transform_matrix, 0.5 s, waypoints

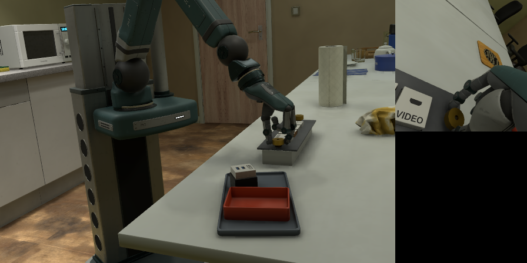R 583 103 59, 0 0 -100, 99 16 0, 8, tips 4 30 124, 26 61 126, 7 44 70. Base. Camera 1216 -566 318, -80 55 -24, 58 81 -8
matrix: -0.161 0.987 -0.003 0.583 0.987 0.161 0.002 0.103 0.003 -0.002 -1.000 0.059; gripper: 0.008; thumb: 0.004 0.030 0.124; index: 0.026 0.061 0.126; middle: 0.007 0.044 0.070
base: 0.000 0.000 0.000

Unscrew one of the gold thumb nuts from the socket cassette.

matrix: -0.159 0.987 -0.002 0.583 0.987 0.159 -0.001 0.103 -0.001 -0.002 -1.000 0.059; thumb: -0.002 0.029 0.124; index: 0.031 0.062 0.126
